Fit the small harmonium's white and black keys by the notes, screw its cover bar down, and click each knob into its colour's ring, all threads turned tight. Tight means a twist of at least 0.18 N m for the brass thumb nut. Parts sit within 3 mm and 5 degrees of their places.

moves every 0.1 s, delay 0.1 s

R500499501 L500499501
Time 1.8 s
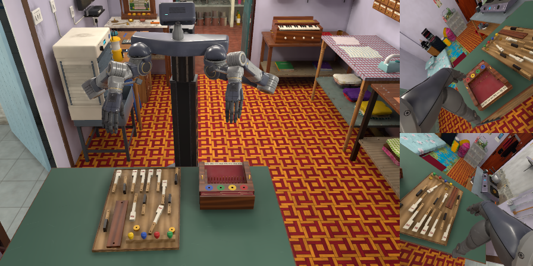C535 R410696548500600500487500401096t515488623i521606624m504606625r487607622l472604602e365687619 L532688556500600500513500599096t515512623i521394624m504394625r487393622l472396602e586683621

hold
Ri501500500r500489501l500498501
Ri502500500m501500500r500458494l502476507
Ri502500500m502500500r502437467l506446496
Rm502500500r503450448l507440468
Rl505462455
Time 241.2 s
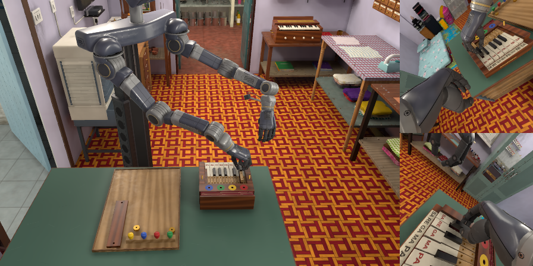C535 R546743528506600497600494497007t516535624i523556625m506557625r490543556l478542551e451696569 L573729568494599512504488599020t515471624i521436625m504436626r488435622l472433609e537676652

R498503500
R498504500
R498504500
R498505501
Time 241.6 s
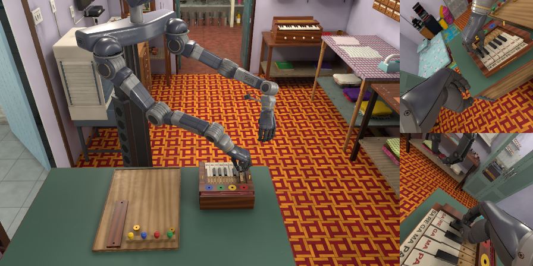C535 R546745528506600496600494497007t516535624i523556625m506557625r490543556l478542551e451696569 L573729568494599512504488599020t515471624i521436625m504436626r488435622l472433609e537676652

R498504500
R499502500
hold
hold
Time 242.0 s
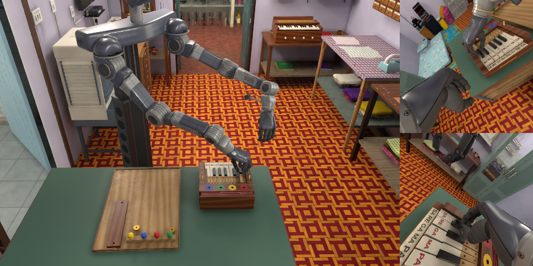C535 R546746528506600496600494497007t516535624i523556625m506557625r490543556l478542551e451696569 L573729568494599512504488599020t515471624i521436625m504436626r488435622l472433609e537676652

hold
R498500500t501506499i499497499m500497499
Rt500499500i500499500m500499500
Rt500499500i500502500m500502500
R498498501t500498500i500503500m500503500
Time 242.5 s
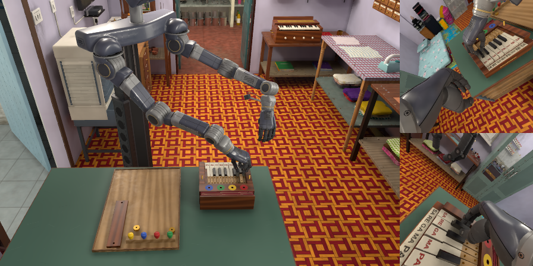C535 R546746528506600496600494497008t516534625i523557625m506557625r490543556l478542551e451696569 L573729568494599512504488599020t515471624i521436625m504436626r488435622l472433609e537676652

R498491501t500497500i500504500m500504500
R498482500t500493500i500509500m500509500r500499502l500499501
R496472499500502500500t500485500i500516500m500516500r500500504l501498505
R490468497500505500500t500479500i500523500m500522500r500499505l500499504
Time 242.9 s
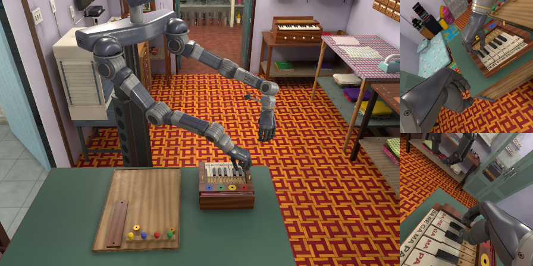C535 R545743528506600496600494497017t515530625i523562625m506562625r490543556l478541551e451696569 L573729568494599512504488599020t515471624i521436625m504436626r488435622l472433609e537676652

R477476490501514500500t500482500i500519500m500519500r500497505l500499503
R464486484501524499500r500497504l500499504
R455494480501529499500r500498503l501499504e478522517
R452498478501531500500r500500502
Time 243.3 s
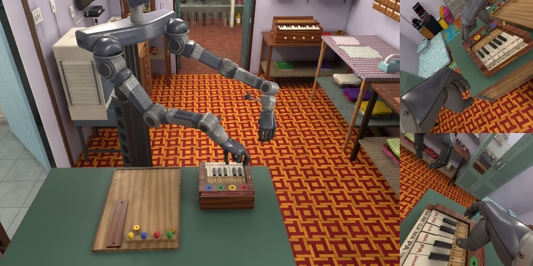C535 R537733524506600496597493476062t515509625i523585625m507585625r490540563l478539556e446702573 L573729568494599512504488599020t515471624i521436625m504436626r488435622l472433609e537676652

R452500478501532500500r500500502
R453500478501533500500l500500501
R453500478501532500500r500501501
R452500478501532500500
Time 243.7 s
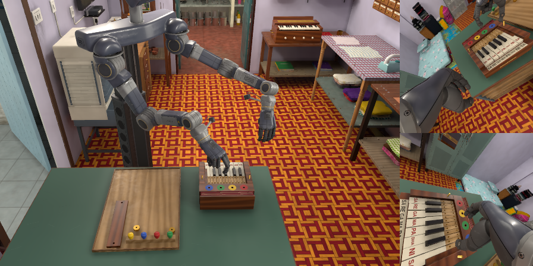C535 R516732515505600495574493434064t515507625i523586625m506586625r490540565l479539559e436710580 L573729568494599512504488599020t515471624i521436625m504436626r488435622l472433609e537676652

R452501478501532500500
R452501478501532500500
R453501478501532500500
R453502477501532500500
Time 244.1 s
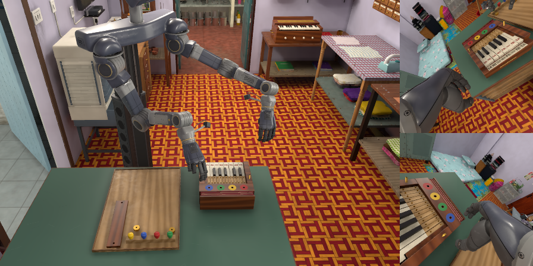C535 R495732506503600495535494407064t515507625i523586625m506586625r490540566l478539560e430713583 L573729568494599512504488599020t515471624i521436625m504436626r488435622l472433609e537676652

R453505477501532500500
R452507478501532500500
R452509478501532500500
R453510478501532500500
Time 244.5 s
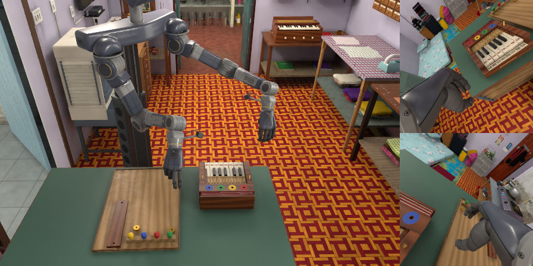C535 R474734497502600495487495401064t515507625i523586625m506586625r490540566l478539560e429713582 L573729568494599512504488599020t515471624i521436625m504436626r488435622l472433609e537676652

R453512479501531500500e512494491
R454514479501531500500
R455515479501531500500
R454515479501531500500
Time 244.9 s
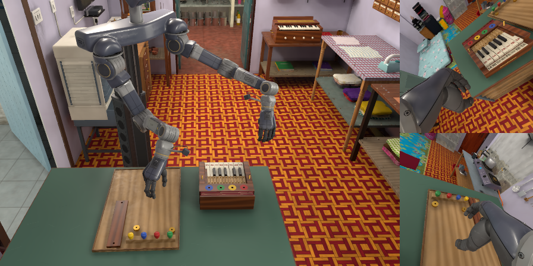C535 R453740488500600497442497418064t515507625i523586625m506586625r490540566l478539560e433711579 L573729568494599512504488599020t515471624i521436625m504436626r488435622l472433609e537676652

R454516479501531500500
R454516479501530500500
R455515480501529499500
R458515481500528499500
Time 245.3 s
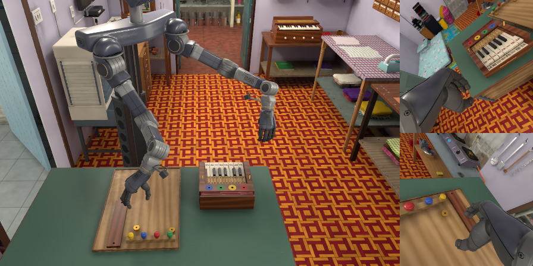C535 R433747479499600499411499454064t515507625i523586625m506586625r490540566l478539560e437707568 L573729568494599512504488599020t515471624i521436625m504436626r488435622l472433609e537676652

R466512484500523500500
R474508489500517500500
R482505493500512500500
R489503496500507500500
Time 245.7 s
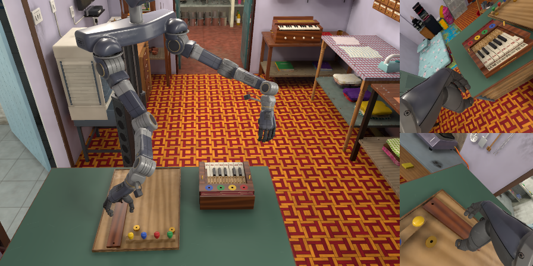C535 R418752472500600500401500487064t515507625i523586625m506586625r490541566l478539560e436701555 L573729568494599512504488599020t515471624i521436625m504436626r488435622l472433609e537676652

R493501498500504500500
R496500500500502500500
R498500500500501500500
R499500500500501500500
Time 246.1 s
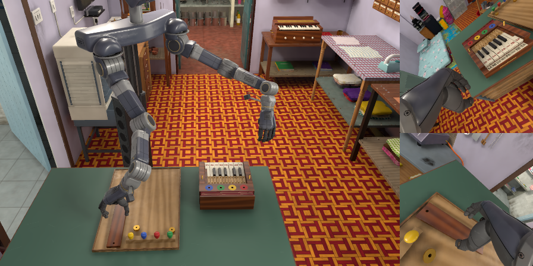C535 R415754471500600500400500495064t515507625i523586625m506586625r490541566l478539560e435699551 L573729568494599512504488599020t515471624i521436625m504436626r488435622l472433609e537676652

hold
R499499501
hold
hold
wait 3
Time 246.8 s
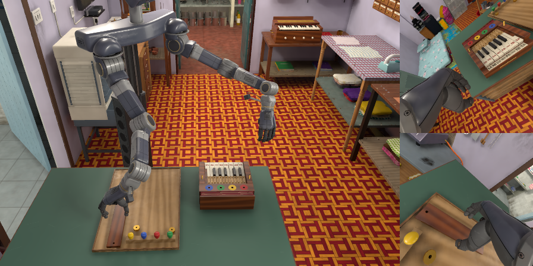C535 R414754470500600500400500496064t515507625i523586625m506586625r490541566l478539560e435699551 L573729568494599512504488599020t515471624i521436625m504436626r488435622l472433609e537676652

R500500502
hold
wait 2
R500504501
R500510501
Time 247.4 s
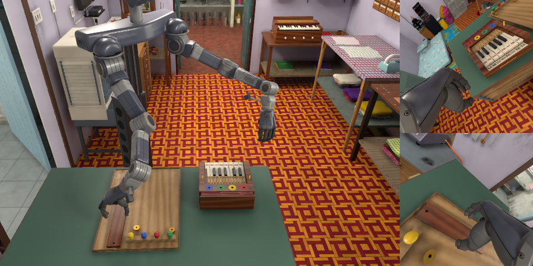C535 R414754471500600500400500496064t515507625i523586625m506586625r490541566l478539560e435699551 L573729568494599512504488599020t515471624i521436625m504436626r488435622l472433609e537676652

R499511501
R499510501
R499510501
R499510501
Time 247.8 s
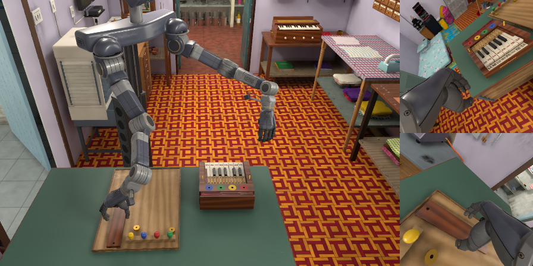C535 R415759471500600500400500496064t515507625i523586625m506586625r490541566l478539560e434699550 L573729568494599512504488599020t515471624i521436625m504436626r488435622l472433609e537676652

R499510501
R499510501
R499508501
R499506501
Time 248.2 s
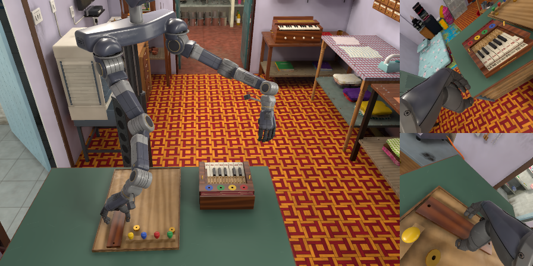C535 R415763471500600500400500496064t515507625i523586625m506586625r490541566l478539560e433700550 L573729568494599512504488599020t515471624i521436625m504436626r488435622l472433609e537676652

hold
hold
hold
Rt500504500i500494500m500495500
hold
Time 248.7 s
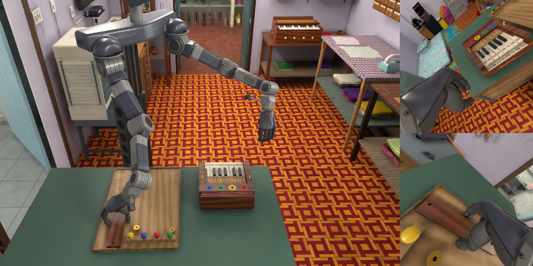C535 R414765471500600500400500496064t515507625i523586625m506586625r490541566l478539560e433700549 L573729568494599512504488599020t515471624i521436625m504436626r488435622l472433609e537676652

Rt500504500i500495500m500495500
Rt500504500i500495500m500495500
Rt499504500i500495500m500495500
Rt499504500i500495500m500495500
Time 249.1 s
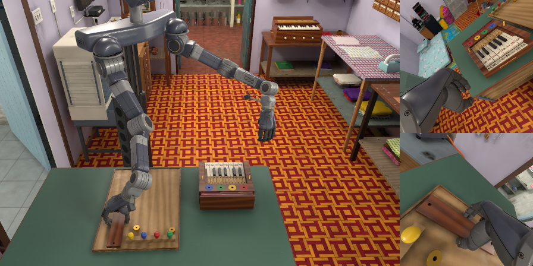C535 R414765471500600500400500496052t516512625i523579625m506579625r490541566l478539560e433700549 L573729568494599512504488599020t515471624i521436625m504436626r488435622l472433609e537676652

Rt500499500i500501500m500495500
Rt500504500i500498500m500498500
Rt501516498i500493499m500494498r500500498l500501498
Rt502528495i499487498m499490497r500500497l501500497
Rt502530493i499486497m499487496r500500497l501501497
